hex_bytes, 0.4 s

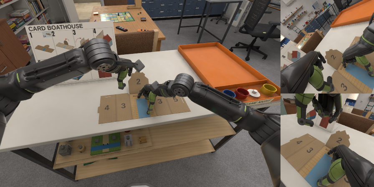R 15 467 381, -39 90 -16, -41 -1 91, 64, tips 15 -9 123, 15 96 126, 6 44 74, -10 40 66, -21 39 60. L -57 355 408, 1 100 8, -31 8 -95, 31, tips 16 -15 108, 16 -79 108, 6 -43 75, -10 -40 66, -22 -39 60. Base. Head -2 46. Camera 481, 0 73 69, 100 0 0

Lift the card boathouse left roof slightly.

8068018028008008007EB80080080080C7E480B8008008008008008008008008005B1B2193FA517E79039FA7F681D82A7F87E082B800800800800800800800800800800800800800800
